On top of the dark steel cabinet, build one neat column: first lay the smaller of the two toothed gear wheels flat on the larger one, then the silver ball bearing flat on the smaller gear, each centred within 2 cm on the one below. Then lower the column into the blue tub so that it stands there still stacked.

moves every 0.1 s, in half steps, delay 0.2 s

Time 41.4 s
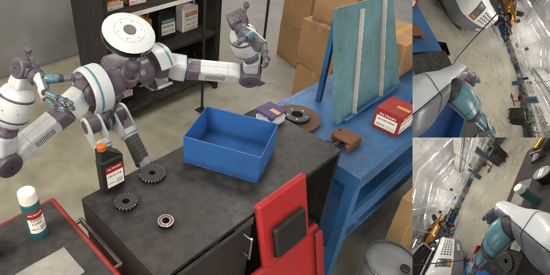C537 R383701596600504495495525403119t521486652i530630654m506630655e292799610 L551688658471506405413457524119t521513652i530370654m506370654e567772768

hold
R500496500 L498494501
R498484501e505486496 L499480503e499490487
R497466503e508470494 L497464503e497476482
R497450503e508456494 L496448502499500498500e494462481
R499442503499500498500e502444495 L496440502e495452483
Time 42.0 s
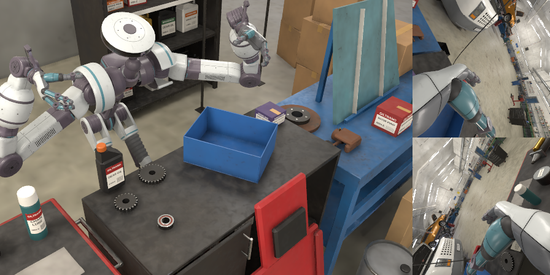C537 R383698596600504496495525403119t521486652i530630654m506630655e292796609 L551684659471506405413457524119t521513652i530370654m506370654e566770766

R498442501e500444496 L499442503e495452483
R498446501e501448497 L501446502e495456487
R498450501e502452499 L500450500e494458492
R500454500e502454499 L500452500e493458494
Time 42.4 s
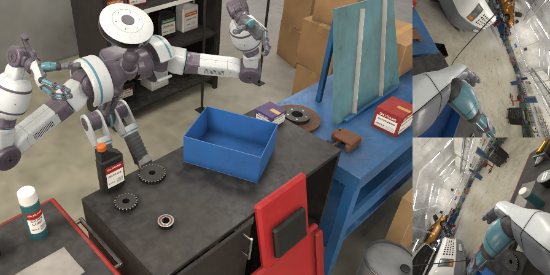C537 R383686597600503496495524403119t521486652i530630654m506630655e293785608 L551672659471506405413457524119t521513652i530370654m506370654e565761763

R500456500e503456501 L500456500e493462494
R500458500e503458501 L500458500e491462495
R501460497e503460503 L501460497e490466496
R503472497e509472505 L504476494e487476499
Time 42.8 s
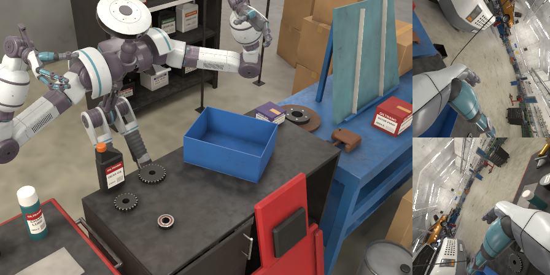C537 R383677597600503496495524403119t521486652i530630654m506630655e293776609 L551663659471506405413457524119t521513652i530370654m506370654e564752761

R505490496501500502500e508486503 L504492494501500502500e488492496
R505502496e505498502 L505506496e494504496
Re502500499
L500496500
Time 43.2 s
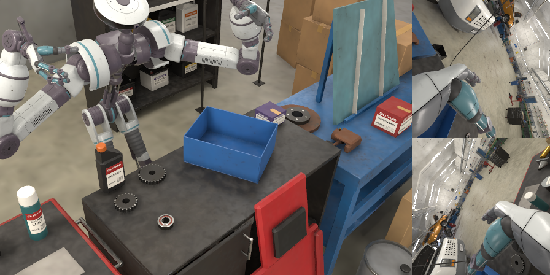C537 R383674596600504496495525403119t521486652i530630654m506630655e294773609 L551661658470506405413456524119t521514652i530370654m506370654e562750761

hold
hold
L498498501e502494510
Le504480542
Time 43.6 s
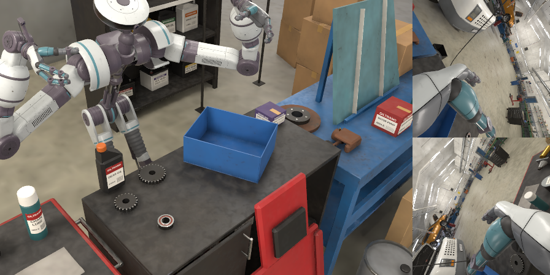C537 R383674596600504496495525403119t521486652i530630654m506630655e294773609 L551660658470506405413456524119t521514652i530370654m506370654e562750761

Le506466567
Le504458578
L500500504e502458577
Le498456574
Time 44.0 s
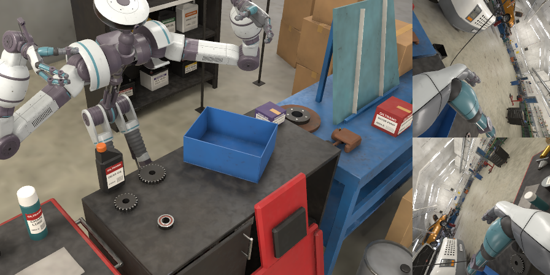C537 R384674596600504496495525403119t521486652i530630654m506630655e294773609 L551660658471506405413456524119t521514652i530370654m506370654e563744771

R500500500 Le496454573
Le493454568
Le492456560
L501500502e491456556
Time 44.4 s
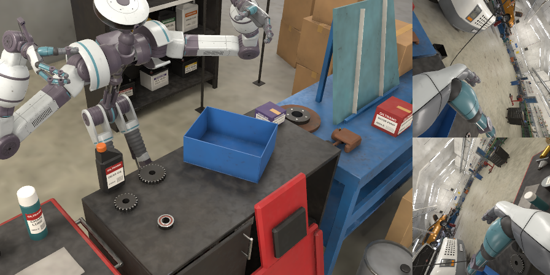C537 R383674596600504496495525403119t521486652i530630654m506630655e294773609 L551660658471506405413457524119t521514652i530370654m506370654e562735785

Le489456552
Le488456548
Le488462544
Le487462538
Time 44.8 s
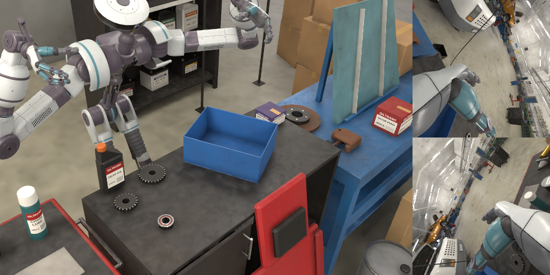C537 R383674596600504496495525403119t521486652i530630654m506630655e294772609 L551660658470506405413457524119t521514652i530370654m506370654e560727795

L501500502e487462536
Le487464536
Le488466533
L501500502501500502500e488470529
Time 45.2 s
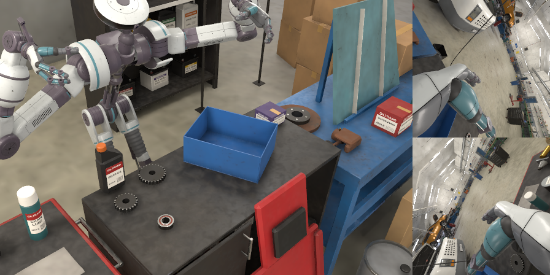C537 R383674596600504496495525403119t521486652i530630654m506630655e295772609 L551660658470506405413457524119t521514652i530370654m506370654e558720803

Re503500501 Le487470525
Le487470525
Le488474522
Le488474522
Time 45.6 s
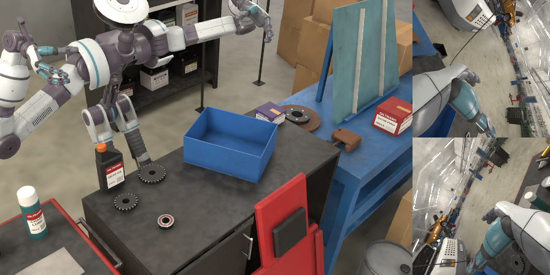C537 R383674596600504496495525403119t521486652i530630654m506630655e295773609 L551660658470506405413456524119t521514652i530370654m506370654e555714808

Le488474518
L501500502500498500500
hold
hold
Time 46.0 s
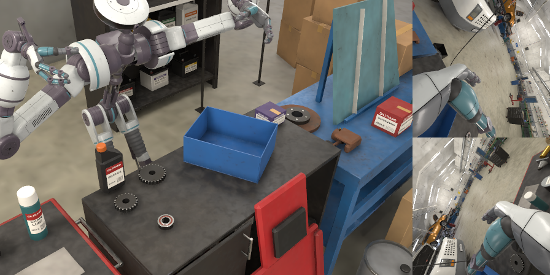C537 R383674596600504496495525403119t521486652i530630654m506630655e295772609 L551660658470506405413456524119t521514652i530370654m506370654e553709812

hold
hold
hold
Li499500500m500503500
Li497500500m500524497
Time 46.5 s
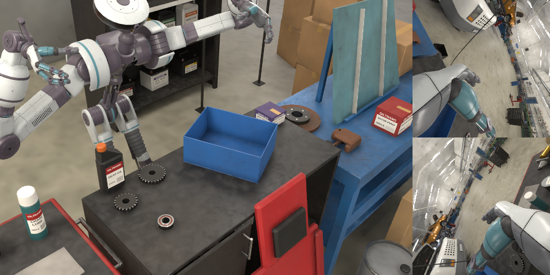C537 R383674596600504496495525403119t521486652i530630654m506630655e295772609 L551660658471506405413456524119t521514652i530370654m506370654e553709812

Li494500500m501558479
Li493500499m502568450
Lm502548445
Lm502519461
hold
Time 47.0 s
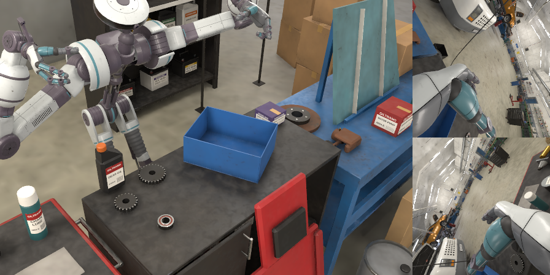C537 R383674596600504496495525403119t521486652i530630654m506630655e295772609 L551660658471506405413456524088t521514652i523373654m507437620e553709812

Lm500501495
L500502500i499501500m500500498
L491508495499502498500t500496501i499504500
L476520488500506496500i500504500
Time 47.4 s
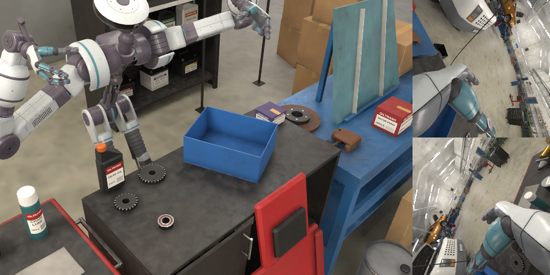C537 R383674596600504496495525403119t521486652i530630654m506630655e295772609 L551660658471506404413456524083t521514652i522375654m508446594e553709812

L454536478503510492500t500495501
L437548468504514490500t500494501
L423558460505518485500t500494501i500497499m500500499
L416562459504520483500t500499500i500492498m500501500e507500480
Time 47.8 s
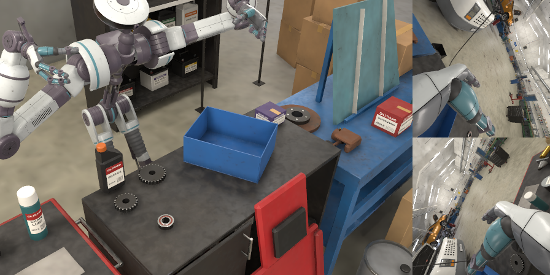C537 R383674596600504496495525403119t521486652i530630654m506630655e295772609 L545665655467508406413460527073t522509653i522384657m508445593e554710810

L413566458504522483500t500501500i500494498
L413564458506522482500t500492501i500501500m500500498
L415566457506522482500t500482502i500512502m500501496
L413564456506524482500t500478502i500516502
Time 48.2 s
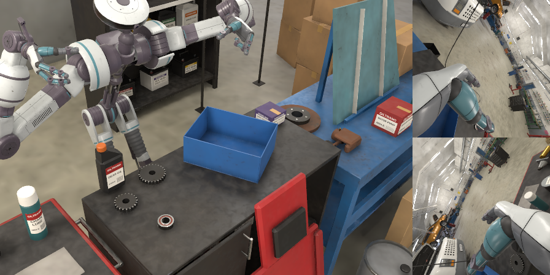C537 R383674596600504496495525403119t521486652i530630654m506630655e295772609 L528678647456515412413469538071t522506654i522383656m508446593e556711805

L415566457506524482500t500507499i499488497m500500502e512498452
L415564457505524481500m500499503e513496449
L415562457505524481500i500487498e512494441
L414562454507526480500i500490497e514496429
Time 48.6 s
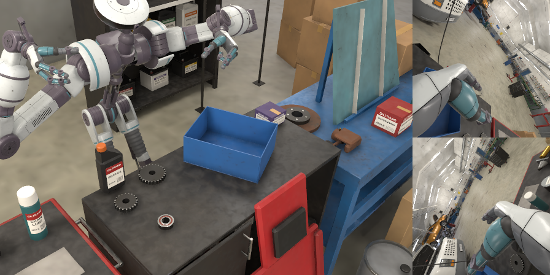C537 R384674596600504496495525403119t521486652i530630654m506630655e294772609 L510692639445525420417478550054t522494655i522392658m508447591e559711795

L417566450507526480500e512498419
L421566444507526480500e510498416
L425566440507526480500e507498406
L428564437506526478500e506498404
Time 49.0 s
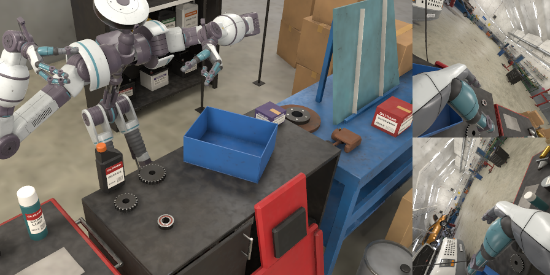C537 R383674596600504496495525403119t521486652i530630654m506630655e294772609 L492705630437537432424487564070t522505654i522384656m508446593e561710779

L430564431504526479500e500494400
L435566427507524480500
L439562421505524481500
L445568419507526480500e484498390
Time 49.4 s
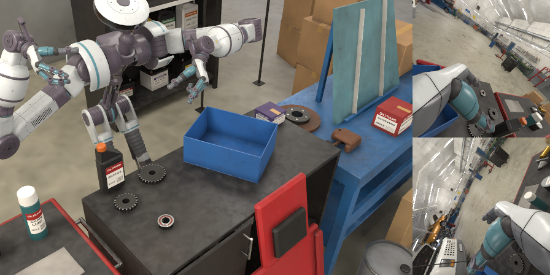C537 R383674596600504496495525403119t521486652i530630654m506630655e294772609 L480717619432548444434494575070t522505654i522383656m508446593e562710764

L448566416504526479500e478494390
L452562411504524479500e474494391
L454562411505524481500e467496388
L455560408505524481500e460494389
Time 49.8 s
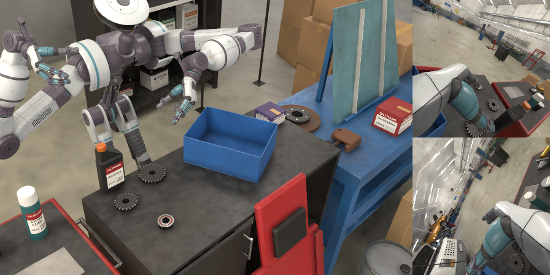C537 R384674596600504496495525403119t521486652i530630654m506630655e294772609 L466733601432561461450500587070t522505654i522383656m508446593e558709737

L457560407505522481500e458498394
L457566407505522481500e454506394
L457564407505522481500e447508394
L457562407503520481500e441512395
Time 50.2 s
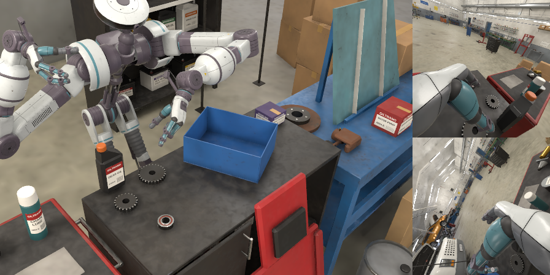C537 R383674596600504496495525403119t521486652i530630654m506630655e294772609 L457746584435572475465501594070t522505654i522383656m508446593e549708715

L458562409503520481500e439520400
L457570412503520481500e436532403
L457572416504518483500e434540408
L459572422502516484500e432540415
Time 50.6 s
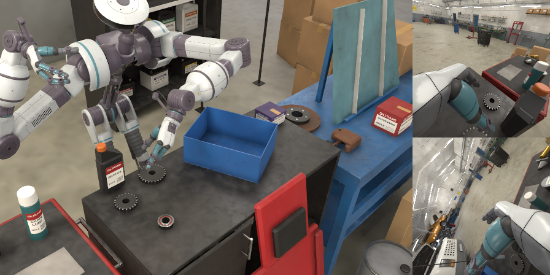C537 R383674596600504496495525403119t521486652i530630654m506630655e294772609 L448759566442581488481502598070t522505654i522383656m508446593e537713694

L467572436503514486500e439540430
R500500500500500500500 L474566452502512488500e450536447
L483552470e470530469
L490542487e484520483
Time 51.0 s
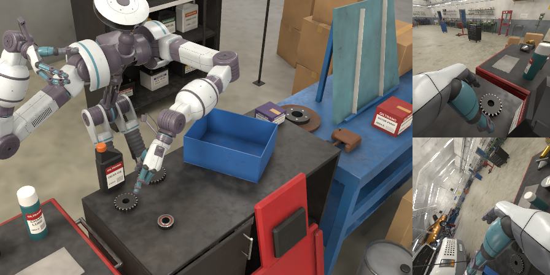C537 R383674596600504496495525403119t521486652i530630654m506630655e295772609 L441774552450587497493500600070t522505654i522383656m508446593e524721679

L497524497
hold
hold
hold
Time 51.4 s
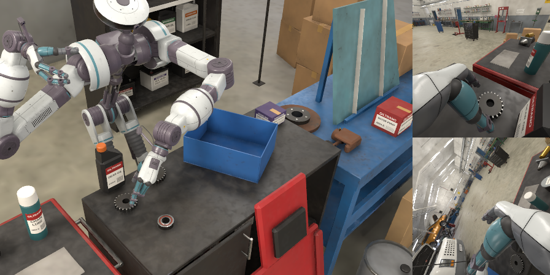C537 R383674596600504496495525403119t521486652i530630654m506630655e294772609 L439782550452587497495500600070t522505654i522383656m508446593e522724677

R500500500 L500500500
L497502499
L488504496
L475512493
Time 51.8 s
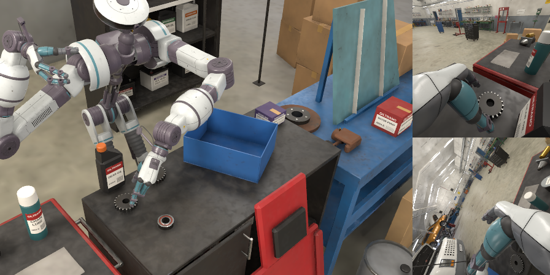C537 R383674596600504496495525403119t521486652i530630654m506630655e294772609 L439782550452587497494500600070t522505654i522383656m508446593e522724677

L466526490
L464538491
L475546493
L490544498e489514489
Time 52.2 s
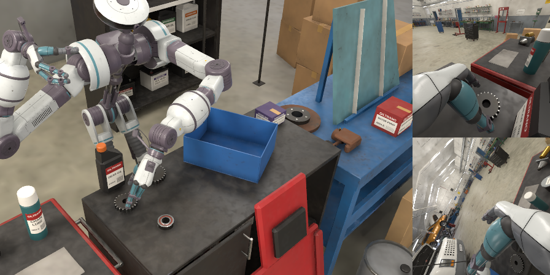C537 R383674596600504496495525403119t521486652i530630654m506630655e294772609 L433786548451587497494500600070t522505654i522383656m508446593e519726674

L498534501500500500500e496512495
L500520500
L500512500
hold
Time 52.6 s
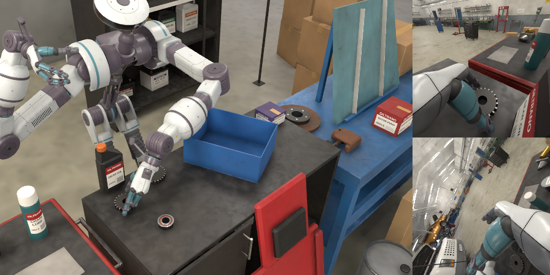C537 R383674596600504496495525403119t521486652i530630654m506630655e294772609 L431793548451587497494500600070t522505654i522383656m508446593e517729673

hold
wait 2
L500502500
L500506500
L500510500
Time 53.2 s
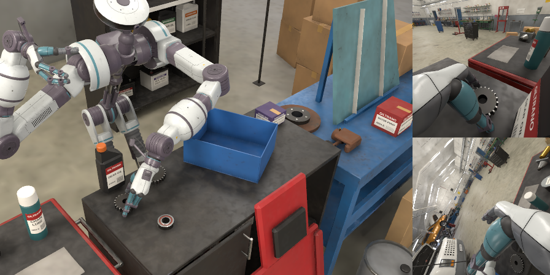C537 R383674596600504496495525403119t521486652i530630654m506630655e294772609 L431794548452587497494500600070t522505654i522383656m508446593e517730673

L501512502i500493498
L500500500i499494498
Lt499497500i499498499
Lt499488501i499507501m500500497
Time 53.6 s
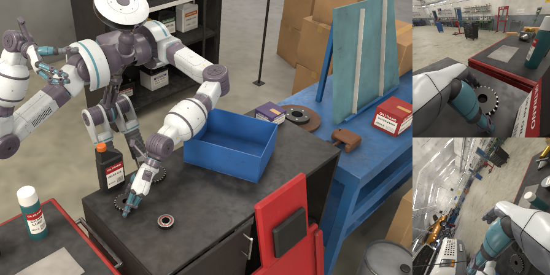C537 R383674596600504496495525403119t521486652i530630654m506630655e294772609 L432795548451587497495500600071t523505654i522382656m508446593e518731673

Lt500480502i501515502m500501496
Lt500480502i501515502
Lt499484501i500511500m500500496
Lt499488501i500506500m500500496
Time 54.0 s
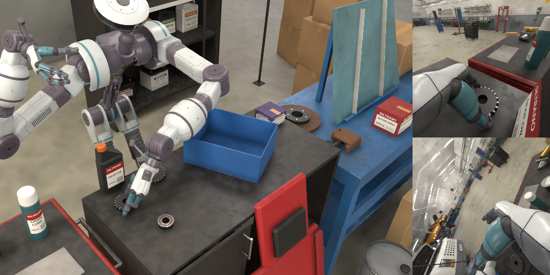C537 R383674596600504496495525403119t521486652i530630654m506630655e294772609 L431794548452587497494500600058t523497655i522391658m508446589e517730673

Lt499482500i500512500m500500496
Lt500480500i501514500m500500496
Li501514500m500500496
Li501514500m500500496
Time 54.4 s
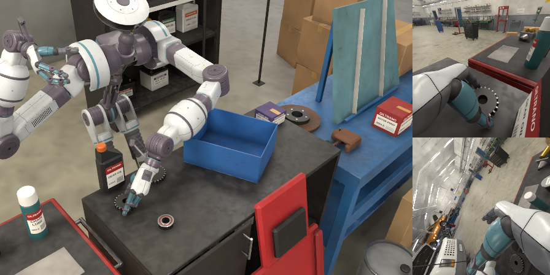C537 R383674596600504496495525403119t521486652i530630654m506630655e294772609 L431794548451587497494500600058t522497655i522392658m508446584e517730673

hold
Lt500479501i500513500m500499498
hold
L499494503
L499480503i500513500m500499499
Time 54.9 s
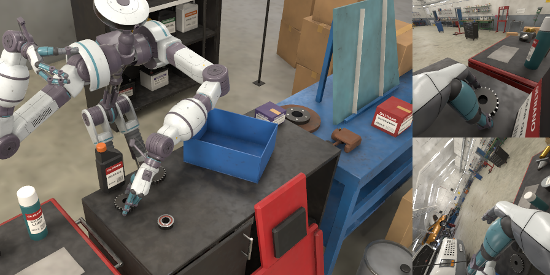C537 R383674596600504496495525403119t521486652i530630654m506630655e294772609 L431794548452587497494500600058t523498655i522392658m508445580e517730673

L507458506500494500500
L518434512500486500500e518444518
L542428528500476500500e533426534
L565442547500468500500e549428551
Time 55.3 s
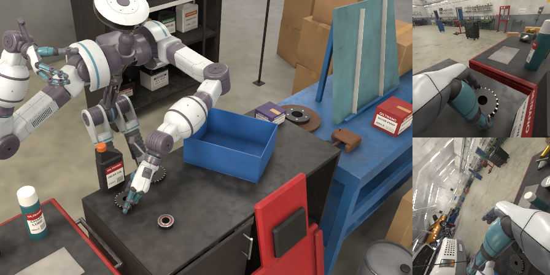C537 R383674595600504496495525403119t521486652i530630654m506630655e294772609 L433788548452588495490500600059t520498654i522393658m508444579e519725675

L580466562502464499500t503478501e559442564
L577486572502462499500
L563492580502462499500
L546498589502462499500
